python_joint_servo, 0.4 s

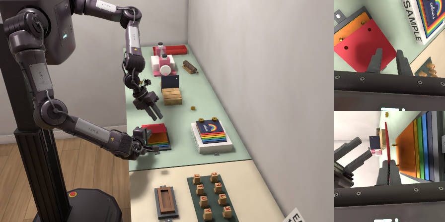R joints 19 32 -51 59 -36 42 91, 461 -68 72, 27 94 -20, 4 -22 -97, 2. L joints 73 14 -113 90 -47 -46 41, 496 -15 124, 53 -7 -85, 76 -41 50, 28. Torso joints 945. Base. Camera 620 -1291 913, -5 86 -51, 100 5 -2
right.servo_j([0.333, 0.563, -0.898, 1.036, -0.630, 0.727, 1.592])
right.gripper.move(0.002)
left.servo_j([1.274, 0.237, -1.967, 1.569, -0.812, -0.795, 0.718])
left.gripper.move(0.028)
torso.move(0.945)
base.move(0.000, 0.000, 0.000)

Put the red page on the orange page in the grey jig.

right.servo_j([0.335, 0.527, -0.906, 1.015, -0.618, 0.712, 1.585])
right.gripper.move(0.000)
